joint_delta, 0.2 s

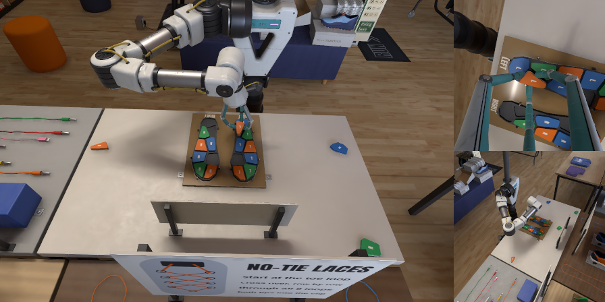R joints 86 50 -82 130 -83 87 -85, 306 -79 47, -15 17 -97, 95 -25 -19, 28, tips 0 -20 200, 18 11 199, -18 10 199. Torso joints 292. Base. Camera 992 -161 733, -63 3 -78, 1 100 3

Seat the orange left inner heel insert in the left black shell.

R498502500500499498499485t500503499i495498499m505496498 B500500500
